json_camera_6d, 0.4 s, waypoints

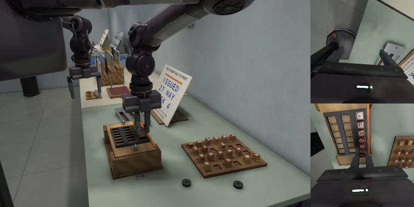R -39 82 723, 2 94 35, 95 -13 29, 17. L -305 -47 1009, 1 93 36, 82 -21 53, 110. Base. Camera 1203, -1 -93 -36
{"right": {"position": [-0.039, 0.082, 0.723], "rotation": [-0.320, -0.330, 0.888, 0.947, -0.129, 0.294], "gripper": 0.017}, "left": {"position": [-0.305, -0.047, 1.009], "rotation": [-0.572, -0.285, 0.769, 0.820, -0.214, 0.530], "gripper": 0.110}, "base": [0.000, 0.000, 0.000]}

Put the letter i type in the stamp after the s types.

{"right": {"position": [-0.039, 0.089, 0.726], "rotation": [-0.318, -0.332, 0.888, 0.948, -0.128, 0.291], "gripper": 0.000}, "left": {"position": [-0.305, -0.047, 1.008], "rotation": [-0.572, -0.286, 0.769, 0.820, -0.215, 0.530], "gripper": 0.110}, "base": [0.000, 0.000, 0.000]}
